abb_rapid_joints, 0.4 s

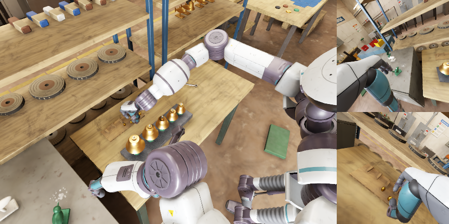R joints 119 27 -113 86 -127 63 -88, 873 -76 35, -1 0 -100, 96 -27 -1, 12, tips 24 35 133, 26 82 135, 9 54 93. L joints 106 75 -43 123 75 -102 54, 594 399 437, 0 -1 -100, -97 -24 0, 119, tips 21 14 152, 30 -130 154, 6 -130 154. Torso joints 440. Base. Camera 445 544 992, 20 -61 -77, -94 -34 3
T_ROB_R: MoveAbsJ [119.1,26.6,-113.3,86.4,-126.8,63.3,-88.0], vmax, fine, tool0;
T_ROB_R: g_MoveTo 12.4;
T_ROB_R: Set_thumb [24.0,35.2,133.3];
T_ROB_R: Set_index [26.1,81.6,135.2];
T_ROB_R: Set_middle [8.8,54.3,92.6];
T_ROB_L: MoveAbsJ [106.2,74.8,-43.4,123.2,74.9,-101.9,53.7], vmax, fine, tool0;
T_ROB_L: g_MoveTo 119.0;
T_ROB_L: Set_thumb [21.5,13.7,151.9];
T_ROB_L: Set_index [29.9,-129.6,153.6];
T_ROB_L: Set_middle [5.8,-130.1,154.5];
Set_torso [440.2];
Set_base [0.0,0.0,0.0];

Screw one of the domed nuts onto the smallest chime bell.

T_ROB_R: MoveAbsJ [118.5,27.1,-113.6,86.6,-127.9,61.0,-89.4], vmax, fine, tool0;
T_ROB_R: g_MoveTo 12.2;
T_ROB_R: Set_thumb [23.9,35.4,133.3];
T_ROB_R: Set_middle [8.8,54.3,93.4];
